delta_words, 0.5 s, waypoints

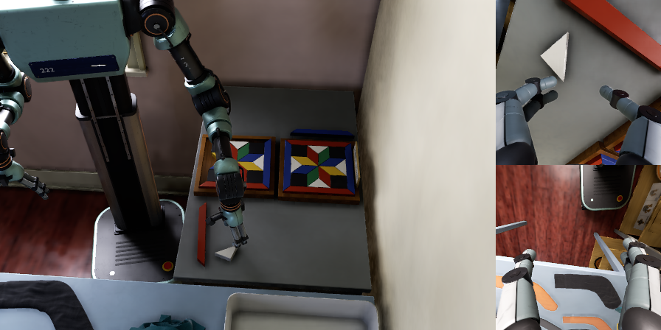R -704 1232 954, 0 100 0, 99 0 14, 126, tips 0 -75 146, 12 74 147, -12 74 147. L -61 1352 893, 0 100 0, -47 0 88, 61, tips 0 40 138, 12 -38 139, -12 -38 139. Base. Camera 1402, -1 75 66, 100 1 0

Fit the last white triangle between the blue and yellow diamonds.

R right 0 L left 1 up 1 tipaway 0 open 1t500500500i500501499m500500500 B516525427
